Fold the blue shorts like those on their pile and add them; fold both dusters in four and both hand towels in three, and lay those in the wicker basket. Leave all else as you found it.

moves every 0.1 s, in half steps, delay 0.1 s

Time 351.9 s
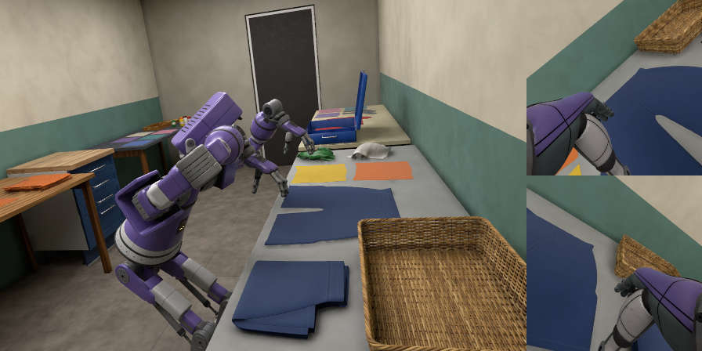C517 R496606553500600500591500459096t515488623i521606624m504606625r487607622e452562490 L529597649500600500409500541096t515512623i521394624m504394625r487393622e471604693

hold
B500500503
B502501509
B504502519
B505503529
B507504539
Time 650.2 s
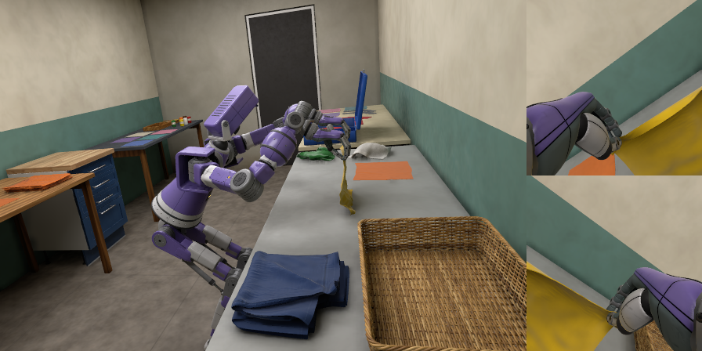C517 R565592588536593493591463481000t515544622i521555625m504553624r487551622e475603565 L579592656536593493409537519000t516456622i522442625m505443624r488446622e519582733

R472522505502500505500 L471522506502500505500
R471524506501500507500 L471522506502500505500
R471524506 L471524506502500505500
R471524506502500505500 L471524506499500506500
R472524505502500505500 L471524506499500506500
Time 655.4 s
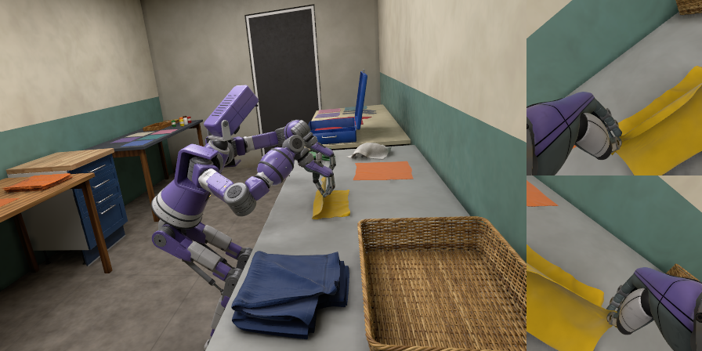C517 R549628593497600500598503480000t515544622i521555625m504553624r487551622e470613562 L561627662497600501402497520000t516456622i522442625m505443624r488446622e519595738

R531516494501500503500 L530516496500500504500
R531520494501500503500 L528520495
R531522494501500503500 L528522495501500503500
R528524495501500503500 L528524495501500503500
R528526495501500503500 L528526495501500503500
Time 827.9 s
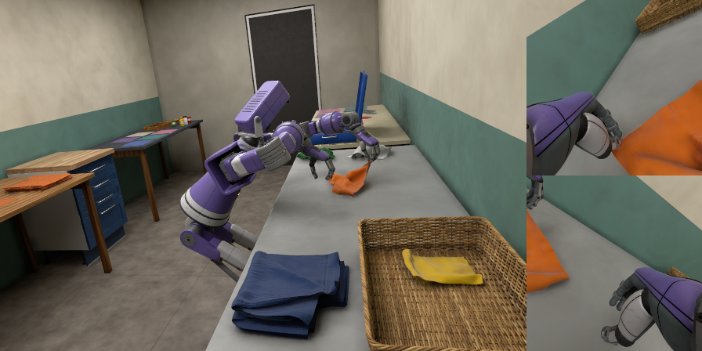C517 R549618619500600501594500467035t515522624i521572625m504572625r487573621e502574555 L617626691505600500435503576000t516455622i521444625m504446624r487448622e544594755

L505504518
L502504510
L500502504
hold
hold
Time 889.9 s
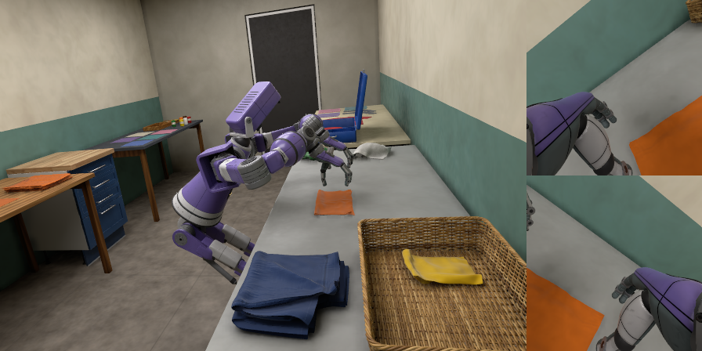C517 R560620601502600500598498480069t515505624i521589625m504589625r488590621e485587551 L574620658502600500402502520070t515496625i521411625m504411625r487410622e544589737

R476500504 L476500504 B513500500
R477498503 L479498503 B511500500
R481500502 L481500502 B509501500
R485500504 L483500503 B508501500
R488500503 L488500503 B507500500
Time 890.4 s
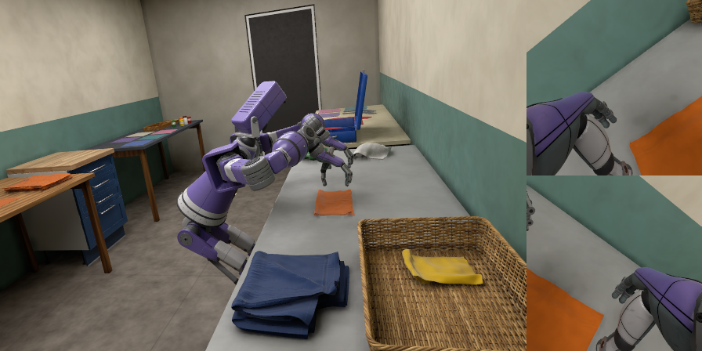C517 R560620601501600500598499480069t515505624i521589625m504589625r488590621e488587548 L574620658502600500402502520070t515496625i521411625m504411625r487410622e550588737

R491500500 L493500501 B505500500
R494500499 L494500499
hold
hold
hold
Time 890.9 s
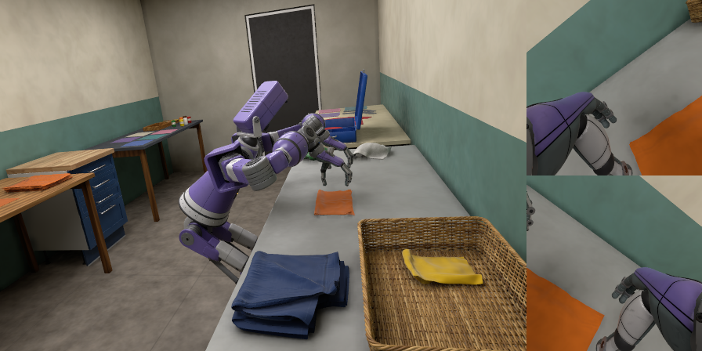C517 R560620601501600500598499480069t515505624i521589625m504589625r488590621e489587547 L574620658502600500402502520070t515496625i521411625m504411625r487410622e552588737

hold
hold
R497500501500502500500 L501500498500502500500
R494500504500504500500t500499500 L503500497500506500500
R488500508500508500500 L508500493500512500500
R484500510501512498500 L511500490500516500500
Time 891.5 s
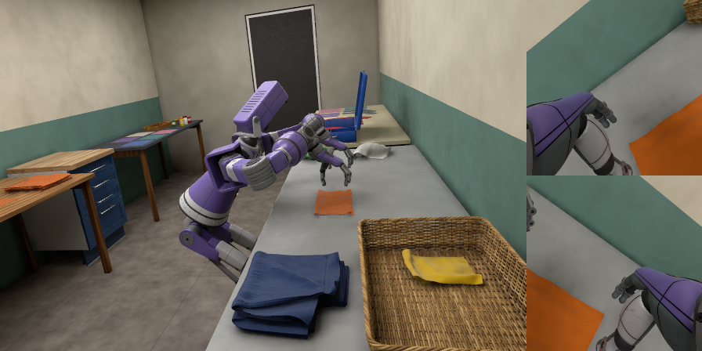C517 R559620601501600500597499478070t515504624i521589625m504589625r488590621e489587547 L575620657502600500403502523070t515496625i521411625m504411625r487410622e552588738

R480500515501516498500 L515500487499524502500
R476500520502520501500i500501500m500501500r500501500 L516500485497528501500t500501500i500499500m500499500r500499500
R473502521502522501500 L516502483497530501500
R473502521500522500500t500499500 L517504482497530501500
R476504520501522498500 L515504481499532502500
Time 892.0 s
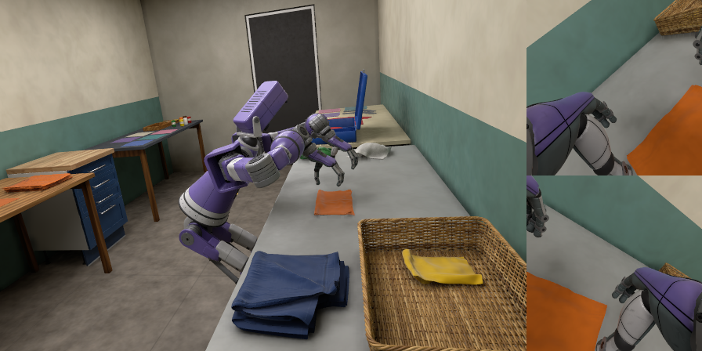C517 R553621606502600501592498462071t515504624i522590625m504590625r488591621e492586549 L578621654500600499410501544071t515496625i522410625m503410625r487410622e551591739

R477504522503522499500 L513502482499532502500m501499500r500499500
R477504520502522501500 L509504480497532501500
R480504519502522501500t500499500i499501500m500501500r500501500e525474522 L508504482497530501500t500501500i499499500m500499500
R482506520502522501500e523462522 L508506482497532501500e503506499
R484506521500522500500i500501500e524464524 L507506481499532502500
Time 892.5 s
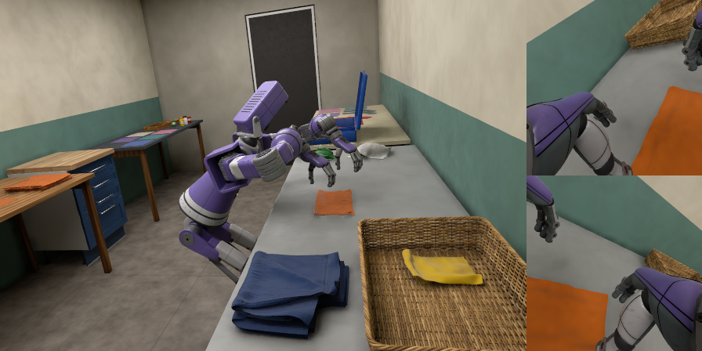C517 R547622611503600502583498444072t515503624i521590625m504591625r488591621e498582553 L581622648498600498427500568073t515497625i521410625m504409625r487409622e552594738

R486506520500522500500e528472526 L505506480499532502500
R491506520502522501500t500499500r500501500e527474528 L503506479497532501500t500501500i500499500m500499500r500499500
R493506519503522499500e525478527 L502506481498530499500
R495506520503522499500i500501500m500501500e527478532 L501506483497530501500
R498506519500524500500e531480534 L499506482499532502500
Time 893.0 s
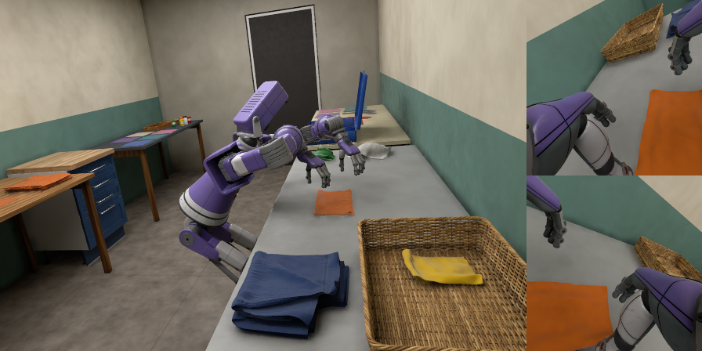C517 R544623617504600503568499427074t515502624i521591625m504591625r488592621e506574561 L582623643496600497452501588074t515498625i521408625m504408625r487408622e553597735

R502508521500524500500t500499500r500501500e530478536 L498508481499532502500t500501500i500499500m500499500r500499500
R503510521501524498500e529480537 L494510480499532502500
R503508521501526498500i500501500m500501500e526476538 L492508479499532502500
R503512521501526498500e528484539 L490510478499530502500
R504514524501526498500t500499500i500501500r500501500e528484544 L487514476499532502500t500501500i500499500m500499500r500499500
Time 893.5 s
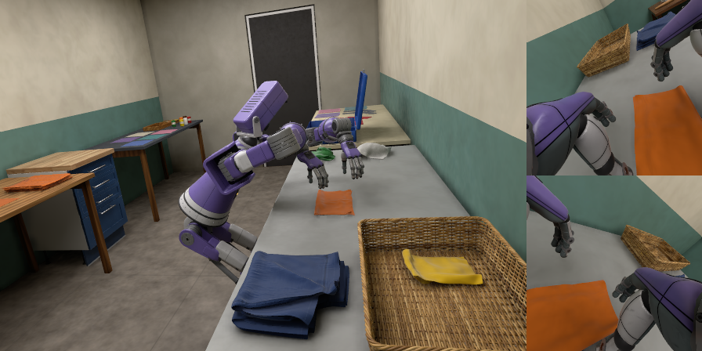C517 R545626622506600502551499414076t515501624i521592625m503592625r488593621e512569569 L581625638494600498477501597076t515499625i521408625m504408625r487407622e554599730

R506516525501526498500e527484543 L486516478499530502500
R506516525501526498500t500499500i500501500m501501500e526486545 L484518477499532502500
R505518522501526498500e525494542 L486520478499530502500
R506520520501526498500t500499500i500501500m500502500r500501500e522492543 L486520478499530502500t500501500i500499500m500499500r500499500
R506522520501526498500m500501500e521496540 L487522481499532502500
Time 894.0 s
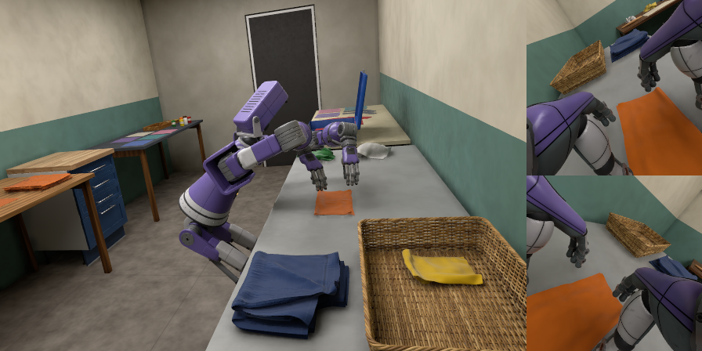C517 R546630628508600501529498404078t515500624i521593625m504593625r487594621e519566581 L577630632492600499505501600078t515500625i521407626m504407625r487406622e556602722

R504524520501526498500e521502536 L486524483499532502500
R504528515500524500500e519502535 L489528486500528500500
R504530511500522500500e513494534 L490530489500524500500
R505538509500520500500e515504529 L491538491500522500500
R507544508501516498500 L493544492502518501500
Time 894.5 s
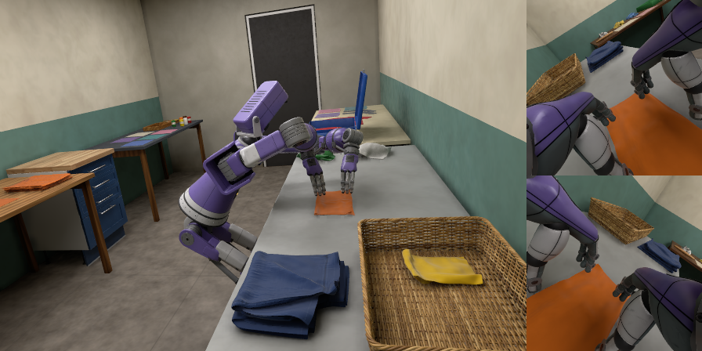C517 R548637632509600499507498400079t515499624i521594625m504594625r487594622e524565591 L574637628491600501530502595079t515501624i521406626m504406625r487406622e556606713

R506544505501514498500 L494544493502514501500
R505538502500510500500 L497540497500510500500
R504526502500506500500 L498526499500506500500
R502516501500504500500 L498516499500504500500
hold
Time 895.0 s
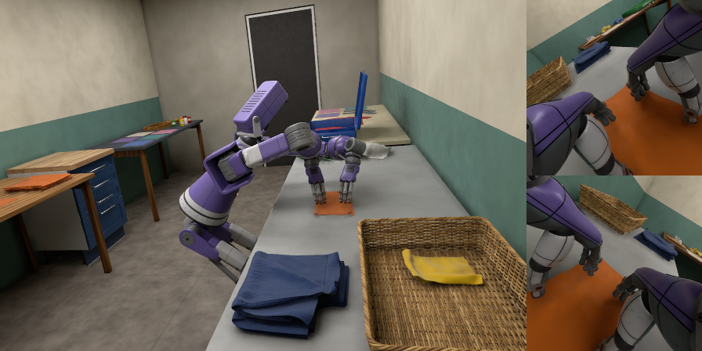C517 R549647633510600498497498400079t515499624i521594625m504594625r487594621e528570594 L573647627490600502540502592079t515501624i521406626m504406625r487406622e555611710

hold
hold
R500500500 L500502500
R500504500 L500506500
R500506500 L500508500
R500506500 L499508502
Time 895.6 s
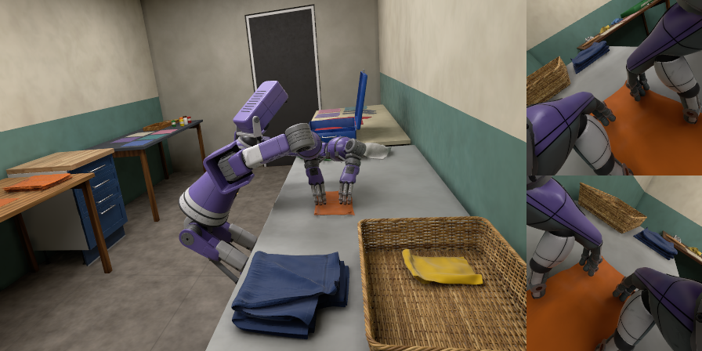C517 R549648633509600498497498400079t515499624i521594625m504594625r487594621e528571595 L573648627491600502541502591079t515501624i521406626m504406625r487406622e555612709

R502504501 L499510502
R502504501 L498510499
R500506500 L498510499
R501506498 L500508500
R501506498 L499510502
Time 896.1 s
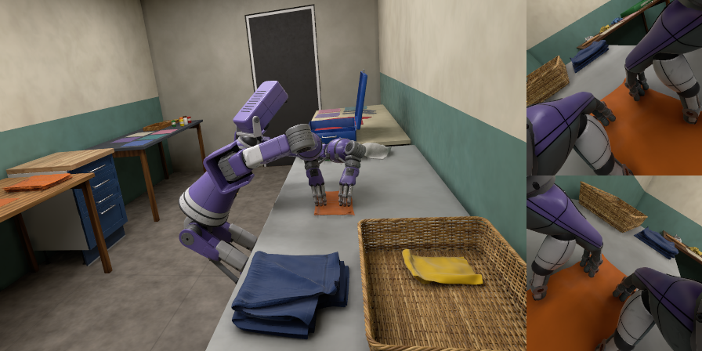C517 R549649633510600498497498400079t515499624i521594625m504594625r487594621e529572595 L572650627491600502541502591080t514501624i521406626m504406625r487406622e554613710

R501506498
R500506500 Lt501499500
R500508500 Lm501499500
hold
Rm500501501
Lm500499501
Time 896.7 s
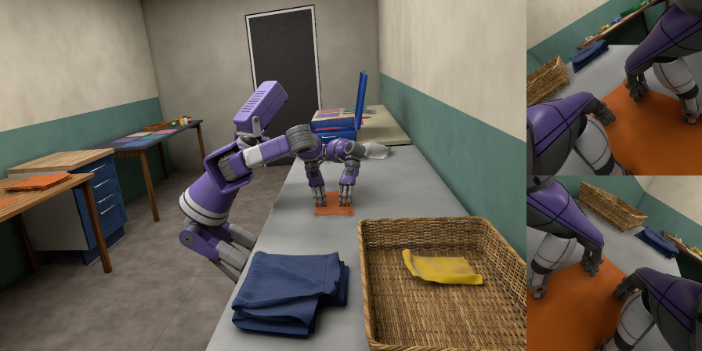C517 R549650633510600498497498400079t515499624i521594625m504594625r487594621e529573595 L572650627491600502541501591080t514501624i521406626m504406625r487406622e554613710

Lt502498501
Rm499501501 Lm500499501
hold
R500506500
hold
Lt502499500r500501500
Lt501495500i500502500m500501500r500505500
Lt501492501i500504501m500503500
Li500504500r500505500
Rm499501501 Lt501495501
Lt501497500i500500499
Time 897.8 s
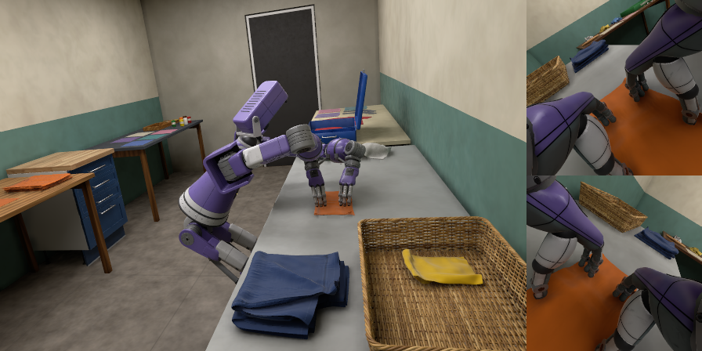C517 R549650633510599497497498400079t515499624i521594625m504594625r487595621e529573595 L572650627491600502541501591076t515499625i521409626m504407625r487411622e554613710

Lt500498500
Rm499502500 Lr500501500
Lt500498500r500502500
hold
Lt501498500
Rm500501501 L502510501502500501500
Rt500501500i500499500m500500501r500499500
R501508498t500504500i500498500m500499500r500495500 Lt500498500
Rt500511501i499494501m500497500r500494500 Li500499500r500497500
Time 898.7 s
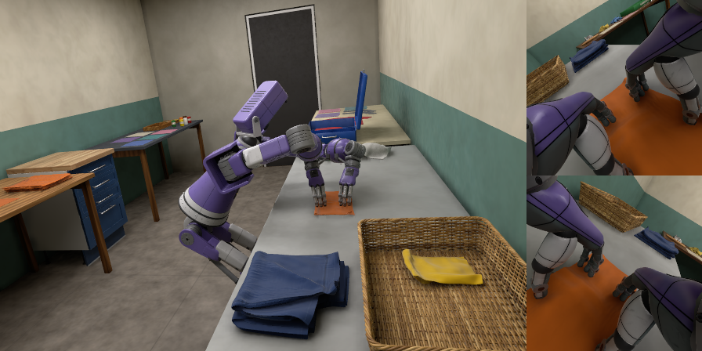C517 R549650633510599497497498400079t515500624i521594625m504595625r487594621e529573595 L572650627491600503541501591076t515500624i521409625m504408625r487413622e554613710

Rt501519501i499491501m500494500 Lr500495500
R500506500t501518500i500492500r500497500 Li500501500r500497500
Rt501518499i500493499m500493500r500498500 Lt500495500i500503500r500502500
R501508498t500513498i500494499m500493500r500495500 Lt501489501i500506501m500503501r500505500
Rt500507499i500494499m500491500r500491500 Lt501482500i500509500m500505500
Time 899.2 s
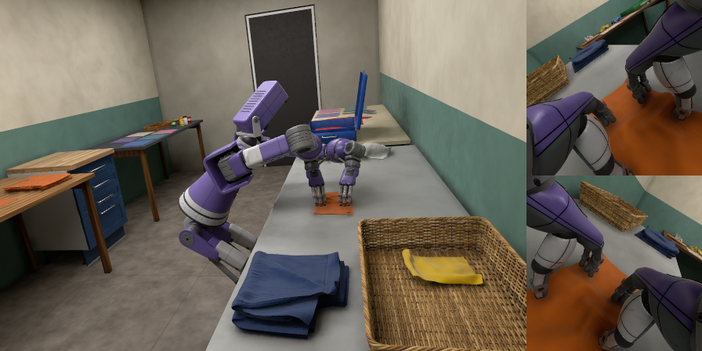C517 R549650633510600498497499400056t516515625i521583626m504590625r488588621e529573595 L572650627491600502541501591076t515500624i521410625m504408625r487410622e554613710

Ri500495500m500491500r500490500 Li500508500m500506500r500504500
Rt500498500i500498500m500495500r500494500 L500510500t500483499i500508499m500507499r500504500
Rt499492501i500505501m500500501r500503500 Li500507500m499508500r500507500
Rt499486501i500509500m500505501r500509500 Lt500494500m499507500r500507500
Rt499485501i500509500m500506501r500509500 Lt500498500m500507500r500508500
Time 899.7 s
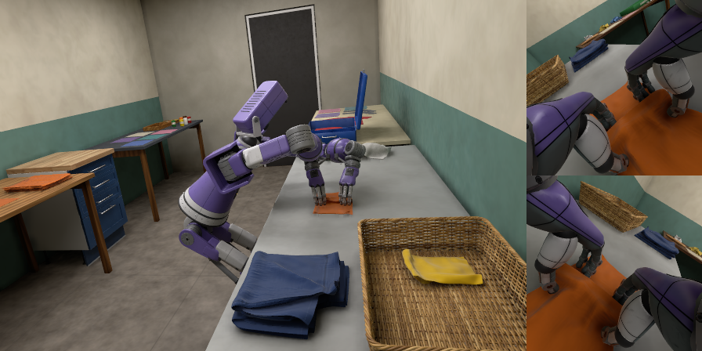C517 R549650633510599498497498400044t516521624i521578625m504582625r488579622e529573595 L572650627491600503541501591048t516482624i521422625m505415624r487418622e554613709

Rt500486500m500506501 Li500502500r500507500
Rt500489500m499505501 Lt500501500m500504500
Rt500492499m499504500 Lm500503501r500504500
Rt500498500i500499500m499501501r500499500
Rt500505500i500498500m500499500r500494500 Lt500502501i500499500m500501501r500499500
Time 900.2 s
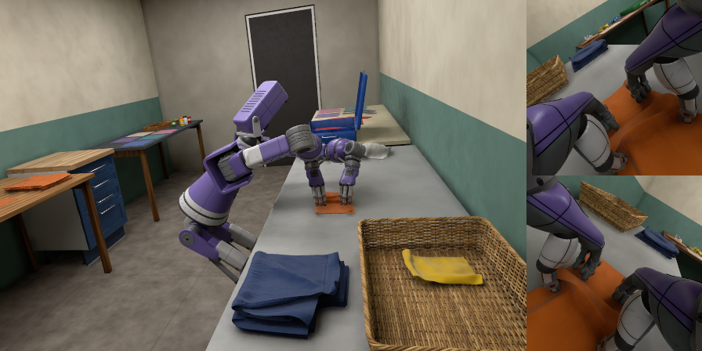C517 R549650633510599498497498400068t515503624i521587625m504586625r487587622e529573595 L572650627491600503541501591042t516480624i521426625m505421625r487427622e554613709

Rt500514500i500494500m500497500 Lt500506500i500494500m499497500r500493500
Rt501521499i500491500m500495500 Lt499509500i500490500m499494500r500488500
Rt501520499i500491500m500493500r500497500 Lt499510500i500491500m499493500r500488500
Ri500493499m500492500r500495500 Lt500510501m500493501
R500508500t500505499i500495499m500492500r500492500 Lt500509501m500495501r500495499
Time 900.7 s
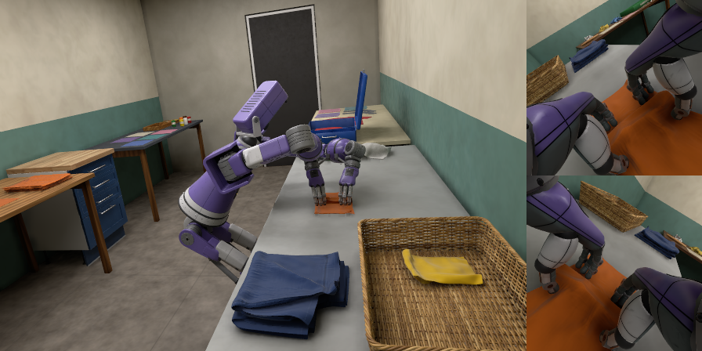C517 R549650633510599498497498400046t516520624i521578625m504583625r488581622e529573595 L572650627491600503541501591053t515486624i521417625m504418625r487418622e554613709

Rt499500500m499493500r500491500 Lt500508501m500496501r500498500
Ri500498500r500493500 Lt500502500i500501500m500499500r500501500
Rt499497501i500501501m499498501r500498500 Lt500495500i500502500m500501500r500507500
Rt499492501i500505501m500502501r500505500 Lt500487499i500505500m499503500
Rt499488501i500508500m500506501r500511500 Lt501480499i500509500m499505500
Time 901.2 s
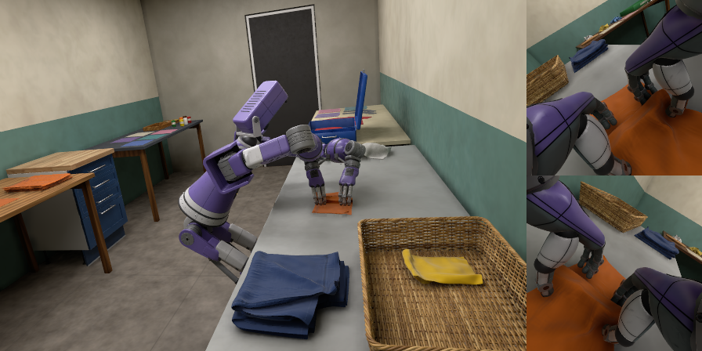C517 R549650633510599497497498400035t516524623i521573625m504576624r488571622e529573595 L572650627491600503541501591062t515493624i521416625m505415625r487416622e554613709

Rt500487501i500508500m500507501r500511500 Lt501480498i500509500m499506500
Rt500488501m500507501r500507500 Lt501487498i500507499m500507499r500504500
Rt500490500m499506501 Lt500495499i500504499m500507500r500507500
Rt500491500m499505501 Lt499501501i500502500r500507500
R500508500t500497500i500499500m499502501r500499500 Lt499503501m500504501r500505500
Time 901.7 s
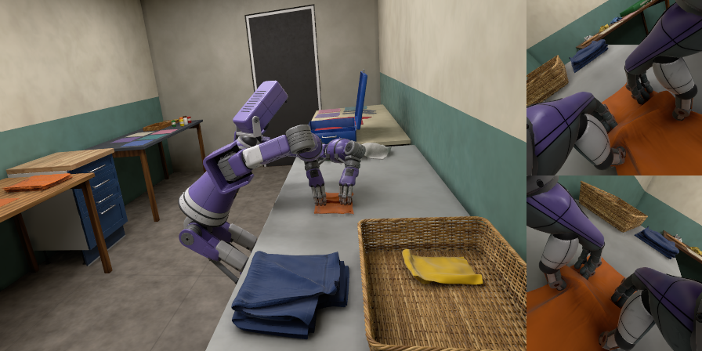C517 R549650633510599498497498400054t515512624i521583625m504581625r487583622e529573595 L572650627491600503541501591033t516472623i521427625m504421624r487424621e554613709

Rt500505500m500500501r500494500 Lt499504501i500499501m500502501r500501500
Rt500513500i500495500m500498501 L504510502t499509501i500496500m500499501r500496500
Rt501520498i500492499m500496500 Lt499513501i500493500m499496500r500492500
R500506500t501519497i500491499m500495499 Lt499513501i500493500m499496501r500492500
Rt500512498m500494499r500496500 Lt500512501m499496501
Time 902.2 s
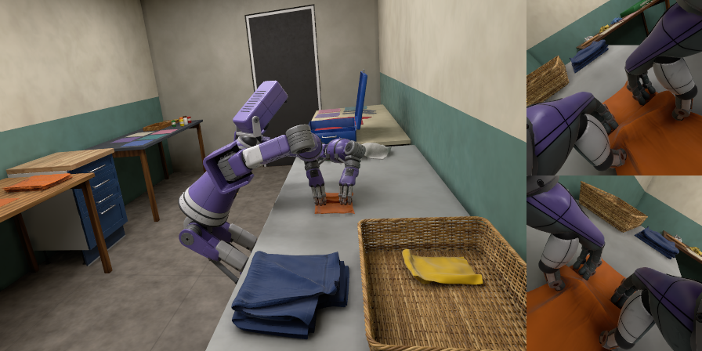C517 R549650633510599498497498400046t515519624i521578625m505581625r488578622e529573595 L572650627491600502541501591038t515477623i521424625m505423625r487425621e554613709

R500506500t500503500m499495500r500494500 Lt500511501m499497501
R500506500t499497502 Lt500510501m499497501
Rt500495502i500500501m499497501r500496500 L501510503m499497501
R500508500r500497500 Lt499507500m500497501
Rt500496501m500497501r500497500 Lt500503500i500501500m500499501r500501500
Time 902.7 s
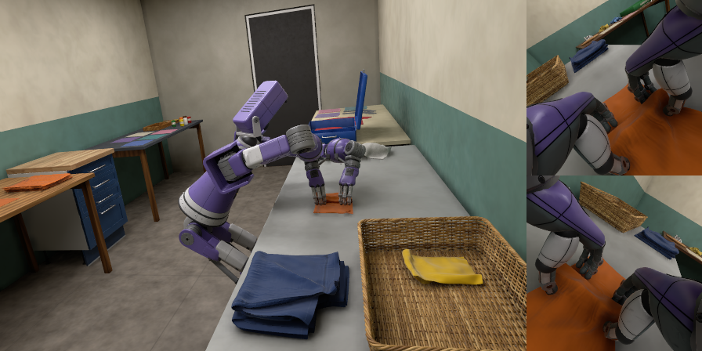C517 R549650632510599497497498400030t516528623i521572625m504576624r488572622e529573595 L572650627491600503541501591053t515488624i521420625m504420625r487420621e554613709

Rt499496501i500501500m500498501r500499500 L504510502t500498500r500505500
R499508502t499492501i500503500m500501501r500504500 Lt501488500i500505500m500503500
Rt499489501i500505500m500503501r500508500 Lt501481498i500509499m500505499r500504500
Rt499489501r500508500 Lt501479497i500510499m500506499r500502500
R500506500t500490501m499503501 Lt500484497i500508499m500507499r500505500
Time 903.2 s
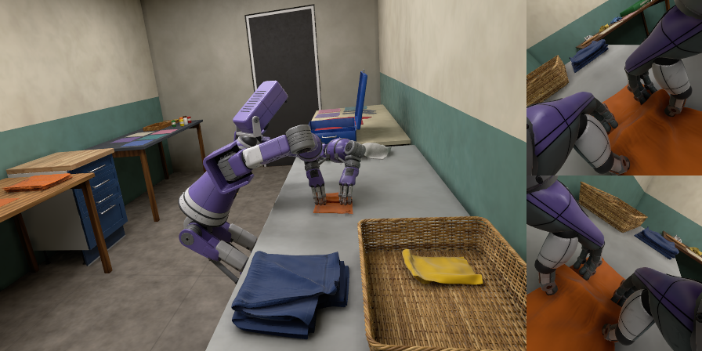C517 R549650632510599497497498400036t515524624i521575625m505575625r488573622e529573595 L572650627491600503541501591045t516483624i521425625m504422625r487424621e554613709

Rt500491500m499503501 Lt500495499m500506500r500506500
R500508500t500492500m499504501 Lt499502501r500507500
Rt499493500 L501508503t499505502i500500501m499503501r500505500
L501510503t499505502r500504500
Rt499498500i500499500m499502501r500499500 Lm500502501r500503500
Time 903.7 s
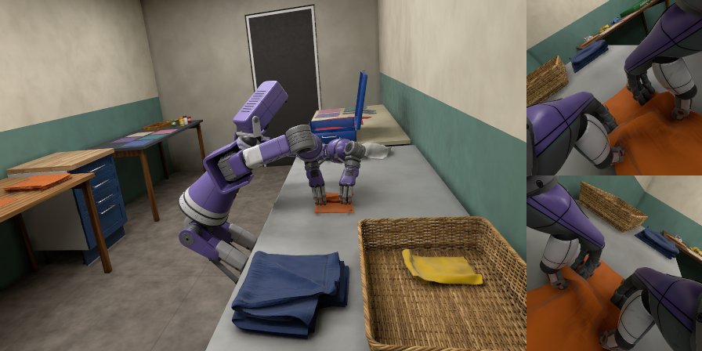C517 R549650633510599498497498400048t515514624i521577625m504577625r487578622e529573595 L572650627491600502541502591025t516470623i521432624m505428624r487432621e554614710

Rt500503500m500501501r500495500 Lt500505501i500499500m500501501r500500501
Rt500511499i500495499m500498500r500494500 Lt500508501i500496500m500498501r500495500
Rt501518498i500491499m500496500 Lt500510501i500493500m500496500r500491500
Rt501520497i500490499m500495500 Lt500510501m500495500r500491500
Rm500494500r500497500 L504510502t500510501m500495501r500494500
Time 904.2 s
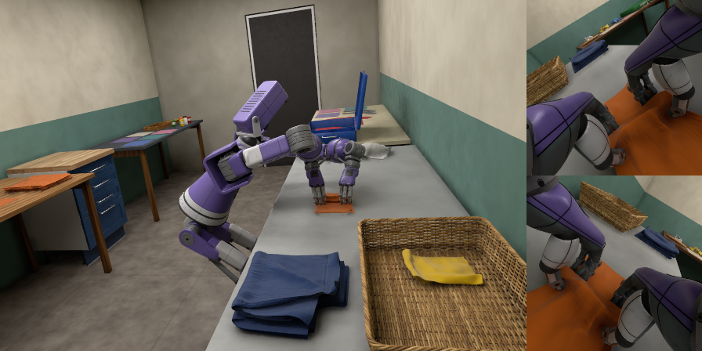C517 R549650632510599498497498400029t516528623i521569624m504574624r488572622e529573595 L572650627491600503541501591034t515475623i521426625m504427624r487427622e554613710

Rt500504500m500495500r500495500 Lt499510501m499496501r500497500
Rt499498501m500495500r500494500 Lt499510501r500498500
Rt499495502m499497501r500495500 Lt499505501i500501500m499498501r500501500
R499508502t499495501i500501501r500498500 Lt500498501m500500501r500506500
Rt499493501i500504501m499501501r500504500 L503510503t500490499i500505499m500502500
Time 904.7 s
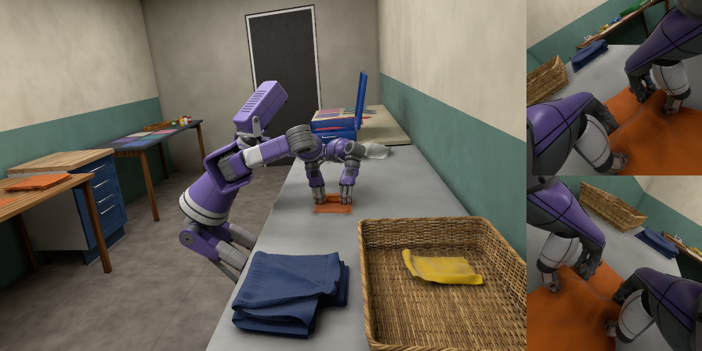C517 R549650632510599497497498400022t516531623i521566624m505569624r488566622e529573595 L572650627491600503541501591041t515481624i521425625m504425625r487424622e554613709

R499508502t499491501i500506501m500503501r500507500 Lt501483497i500508499m500504499
Rt500491501i500506500m500504501r500507500 L502510501t501483496i500508499m500505499
Rt500491501 Lt501490498r500502500
Rt500494501i501500500m499502501r500499500 Lt500499500i500501500m499503500r500503500
Rt500499501i500499500m499502501r500496500 L504508502t499503502m499503501r500503500
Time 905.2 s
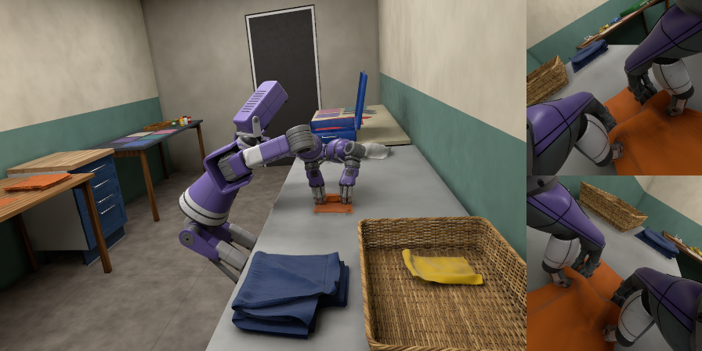C517 R549650633510599498497498400033t515524623i521573625m505571624r487573622e529573595 L572650627491600503541501591018t516464621i521434624m505428624r488431621e554613710

R500506500t500506500i500496500m499500501r500495500 Lt499505502i500499501r500503500
Rt501512498i500494499m500498500 L504510502t499505502i500498501
R500508500t501514497i500493499m500497500 Li500500501m500502501r500502500
Rt501514496i500492498m500495499r500498500 Lr500502500
Rr500497500 Lr500502500
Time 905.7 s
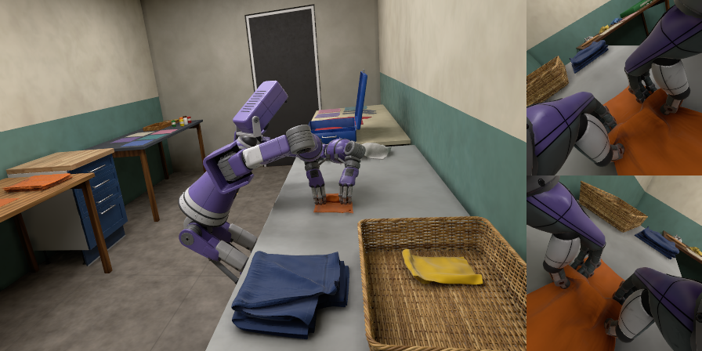C517 R549650632510599498497498400017t516535622i521565624m504570624r488568622e529573595 L572650627491600502541502591021t516468623i521433625m504430625r488435621e554614709

Rt500507498i500495499m500495500r500497500 Lt500498500i500503499m500503500r500502500
R500508500r500497500 L505510504t500493499i500505499m499504500
Rt500502500
Rt500502500i500498500m500497500r500498500 Li500504499m499504500r500502500
Rt500504499i500497499m500496500r500498500 L504510502t501491497i500506498m500506499
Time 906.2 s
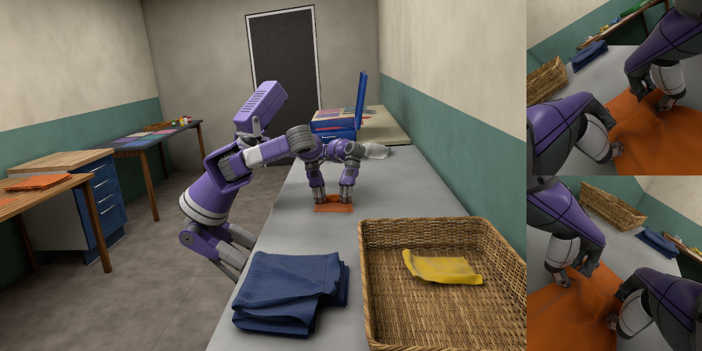C517 R550650632510599497497498400006t516542620i521560623m505566623r488564622e529573595 L572650627491600502541502591013t516463623i521438624m504432624r488437621e554614710

Rt500505499i500496499 Lr500503500
Rm499496500r500498500 Lt501490496i500505499m500506499
Rt500506498m499496500
Ri499496499m500495500r500498500 Lt500492497i500504499
Ri499495499m500496500 L504510502m500504500r500501500
Rm500496500 Li500505499
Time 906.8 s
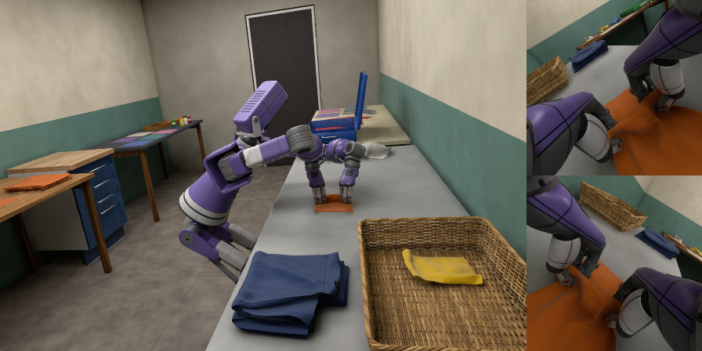C517 R550650632510599497497498400004t517543621i521560623m504563624r488561621e529573595 L572650627491600502541502591004t517459621i521442624m504437624r488440621e554614710

Rt500506498i500495499 Lr500501500
Rm500496500r500499500 Lt500492497m500504499r500501500
Rt500507498 Lt500491497i500505498r500502500
Ri500495499r500499500
R499506502i500494498m500496499r500499500
R499508502t500508497m500495499r500499500 Li499506498
Rr500499500
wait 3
R497502501 L503504503
R497496501 L504498502
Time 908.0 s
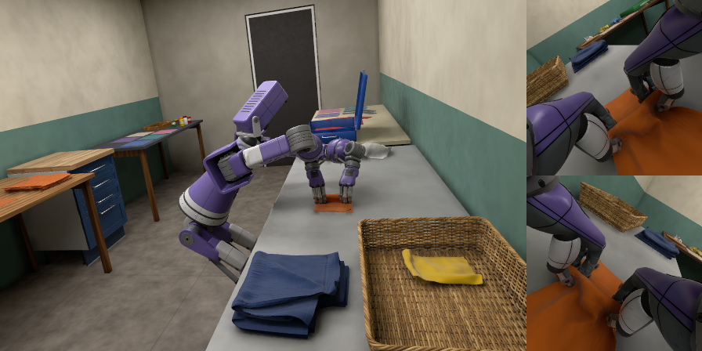C517 R549650632510599498497498400002t517543621i521559624m505561624r488558621e529573595 L572650627491600503541501591003t517458621i520442624m504438624r488442621e554614710

R499484502 L504486502t500491497m500504499
R500470500t500508497i499493498r500499500 L500472500
R498456499m500498500 L500456500
R498448499t500508497 L500446500t500491497i500507498m500503500r500501500
R500446500t500509497m500497500 L503442499
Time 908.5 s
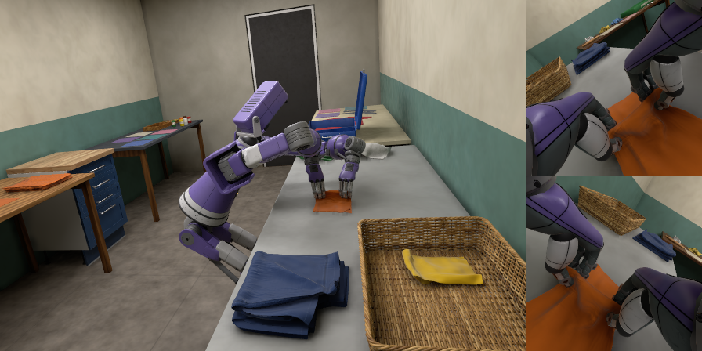C517 R549643632510600498497498400001t517543621i520559624m505559624r488557621e527570594 L572643627491600503541501591001t517457622i520442624m504440624r488442621e555611709

R500442500499500502500i500492498r500499500 L502442501500498500500
R501440498499496502500 L502440501500494500500t500490496i500508498m500504499r500502500
R501438498499492502500t500510496i500491497m500497499r500498500 L504438502498490499500
R503434497497488501500m500496499 L505434502497488501500i500509497e503462508
R504436495497488501500t500511496i500491497e476464495 L505436502497488501500t500489496
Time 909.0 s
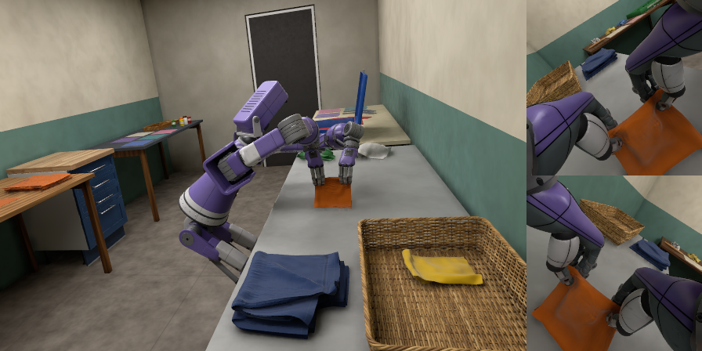C517 R549627632509600498500498400001t517543622i521559625m505558624r488556621e523562592 L573627627491600502536502593000t517457622i521442625m504442624r488445621e556603709

R505438494498488499500 L507438503497488501500i499509497
R508440493498488499500 L509440504497488501500
R508446493497488501500i499490497r500499500 L511446505497488501500m500504499r500501500
R509454491497486501500 L510452507498486499500
R510462492496482498500t500512495m500496498 L508462506498484499500t501488495
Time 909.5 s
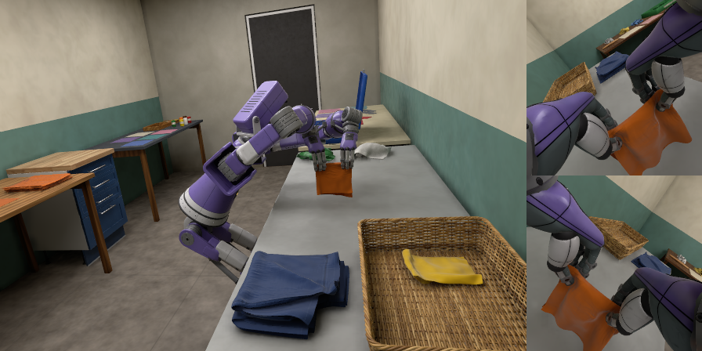C517 R551611630509600497512495401001t517543622i521559625m505558625r488555621e517555590 L575611628490600498525504597000t516457622i521442625m504442625r488445621e556594710

R510468492496480498500 L511466505496480498500i500510496m501504498r500501500
R511470490496478498500 L513470506496476498500
R514472489496476498500 L513472506496476498500
R517474488496476498500 L515474507496476498500i499510497
R519476487496476498500 L515476507496476498500e497482525
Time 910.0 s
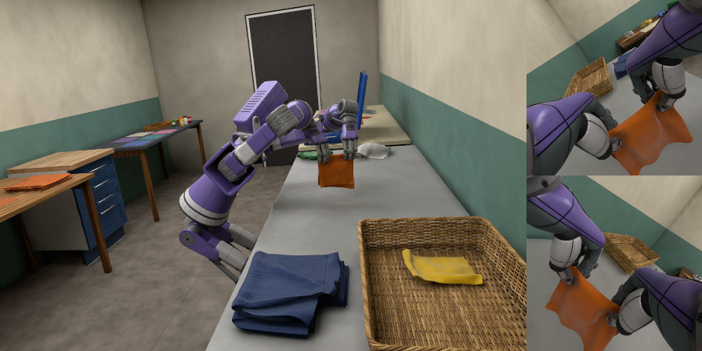C517 R555603628510599495531492405000t517542622i520559625m504557624r488554621e513552586 L578603630492600494506506600000t517457622i522442625m505442625r488446621e556590714

R521478488496476498500e482494481 L516478509496476500500
R522480486496476498500 L516480507496476500500m500505498
R525480485496476498500 L518478508496476498500
R525484485496476498500 L516484507496476498500
R524482487496476498500 L517482506496476498500i499510496
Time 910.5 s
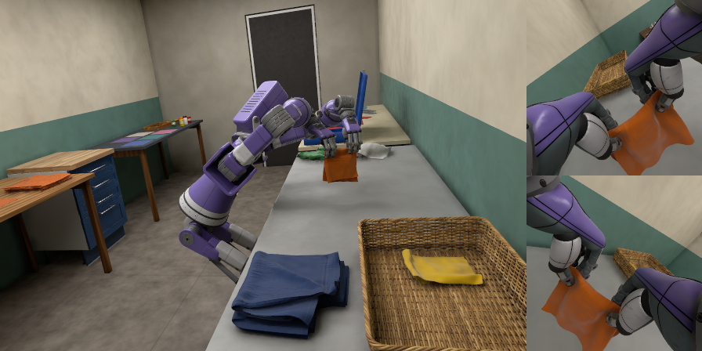C517 R561597624512599494551489415000t517543622i520559625m504557624r488554621e509552581 L583597632495599489484510598000t516457622i521442625m505442625r488446621e555586719

R526482487496476498500 L519484507496476498500
R526484487496476498500 L517482506496476498500
R526484486498476499500 L516484507496476498500
R527484488498476499500 L517484506496476498500
R527484490497476497500e501524478 L518484504496478498500
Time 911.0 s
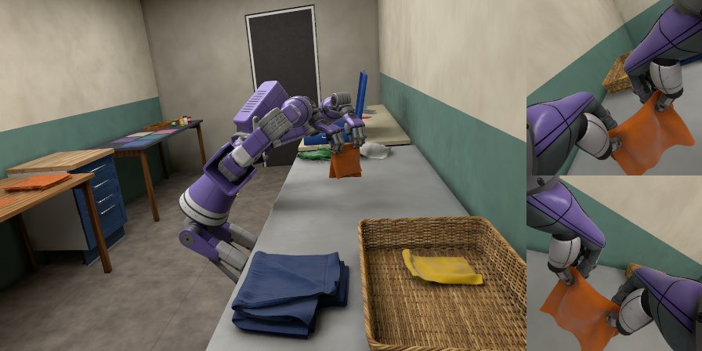C517 R567592621514599495568486428000t517543622i520559625m504557624r488554621e507553576 L587593633499599485463514592000t516457622i521442625m505442625r488446621e554583723

R526486492497476497500 L516484503497478497500
R527488490497476497500 L515486505497476497500
R528486491498476495500e499522482 L514486504497476497500
R529486489498476495500e505530480 L516486503498476495500
R531486490498478495500e504528482 L516486503498476495500
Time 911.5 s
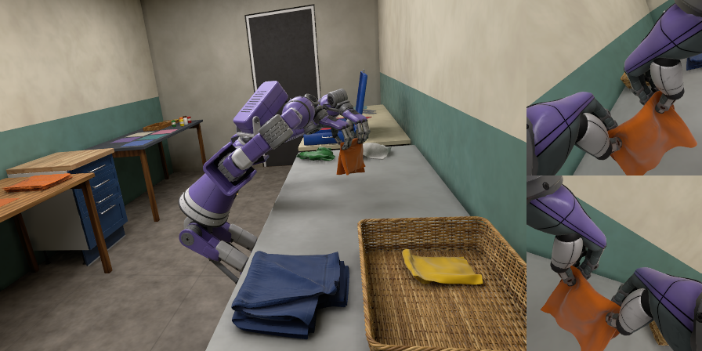C517 R575589619519598496582482446000t517543622i520559625m504557624r488554621e506558571 L592589634505598483445517582000t516457622i521442625m505442625r488446621e553580725

R531486490498478495500e503526484 L516486503497476497500
R531488490499476497500e505530485 L516486503497476497500
R531490490499476497500e502526486 L515486500497476497500
R533490491498476495500 L515490500497476497500
R533488491498476495500 L514488502498476495500
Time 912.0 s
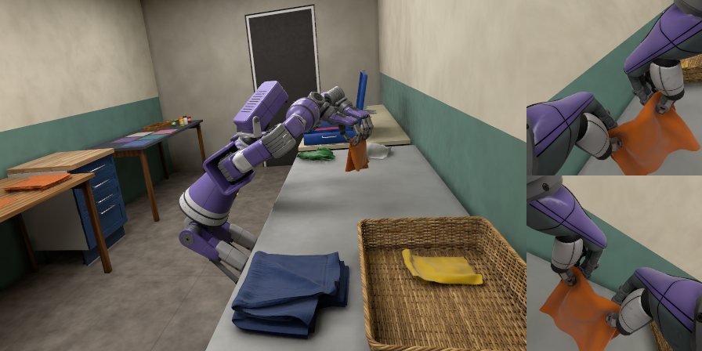C517 R583585616522597498591479464000t517543622i520559625m504557624r488554621e508566567 L596585635513598483429521567000t516457622i521442625m505442625r488446621e552576724

R533488491497476497500 L514490502498476495500
R535490492497476497500 L515490500499476497500
R535492492498476495500 L517490501499478497500
R535492492500478496500 L517492501497478497500
R528494491499482497500 L513494500497480497500
